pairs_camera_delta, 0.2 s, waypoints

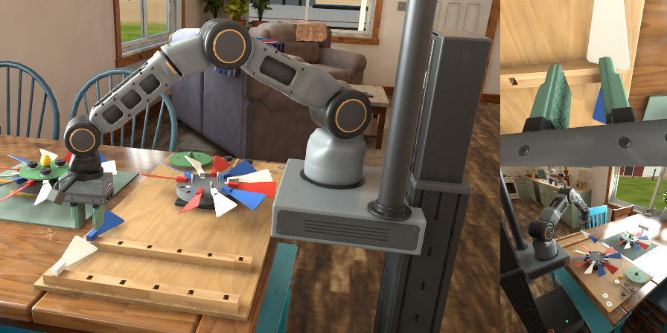R -343 115 1028, -5 94 32, -100 -7 7, 30. Base. Camera 1353, 4 -94 -35

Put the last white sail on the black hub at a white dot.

position x=-27 y=+23 z=-51 rotation rx=-0.6 ry=+2.7 rz=+1.2 | base forward=+0 left=+0 turn_left=+0.0
